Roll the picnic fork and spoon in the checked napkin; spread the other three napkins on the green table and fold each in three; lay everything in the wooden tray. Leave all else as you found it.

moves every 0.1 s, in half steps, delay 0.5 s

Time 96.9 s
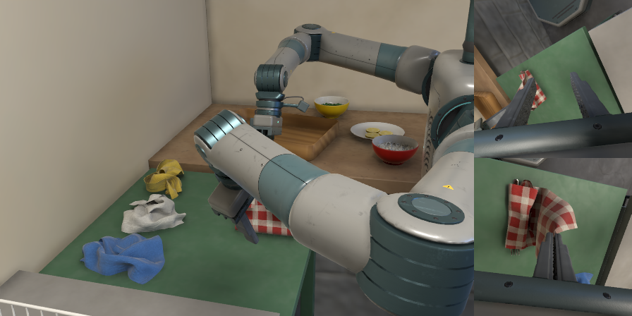C523 R514637527490594468473466410002e557565625 L509619451522584549444552436060e543566348

R508502516493500502500
R513506530489500504500e539518542
R516510542486500505500 L503498502
R518510546484500505500
R518512546485500504500
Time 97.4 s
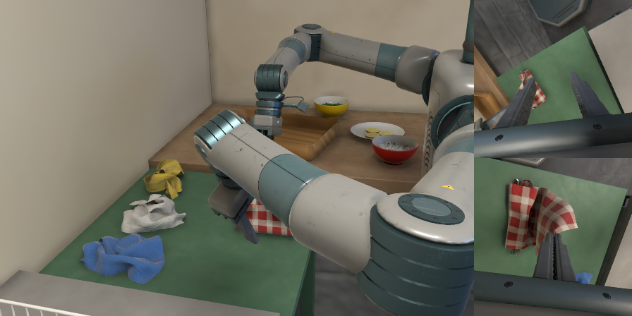C523 R514637527490594468473466410002e557565625 L509619451522584549444552436060e543566348

R516514545484500505500
R513520542484500505500
R513528542484500505500
R514532541484500505500
R516534542484500505500
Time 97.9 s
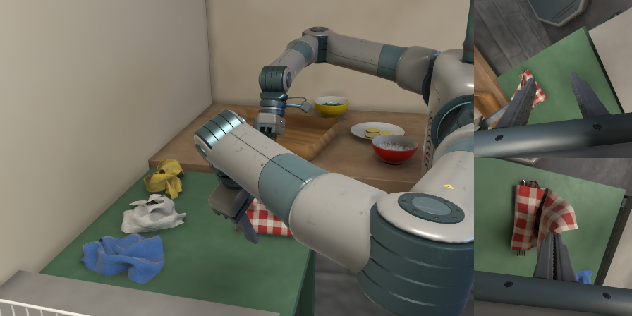C523 R517639534487590459474457413002e567570635 L509619451522584549444552436060e543566348

R516534542484500505500
R514536541484500505500
R512536537484500505500
R512538531484500505500
R510536530484500505500e550534517
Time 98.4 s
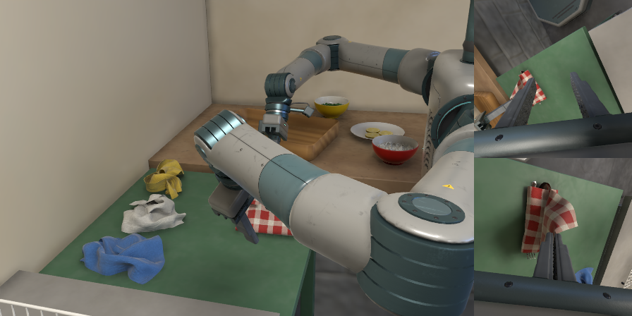C523 R519644542485585450476448418002e578578643 L509619451522584549444552436060e543566348

R510538530484500505500e548532516
R510538530484500505500
R511540528486500505500
R510542527486500505500
R509548524486500505500
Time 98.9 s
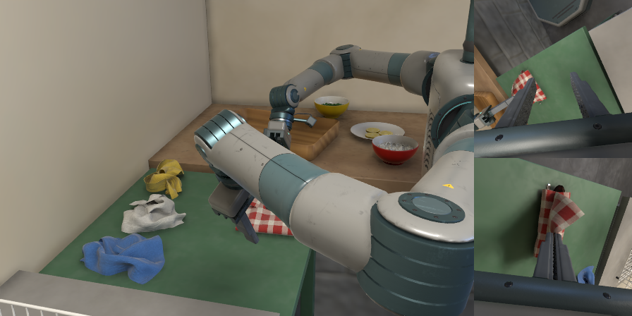C523 R521652550482578440478437425002e591587650 L509619451522584549444552436060e543566348

R509554524485500504500
R509552522486500505500
R508536516
R506518509495502504500
hold
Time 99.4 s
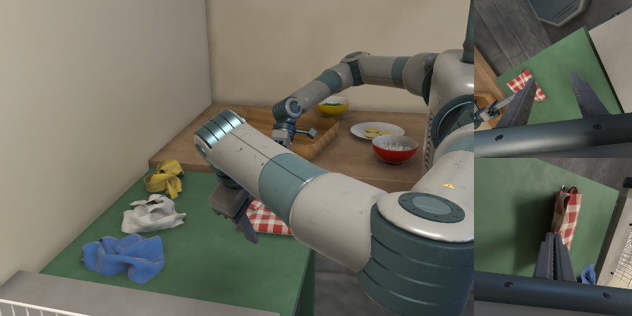C523 R523661556480570431481428433002e603595653 L509619451522584549444552436060e543566348

hold
R501498498
hold
hold
hold
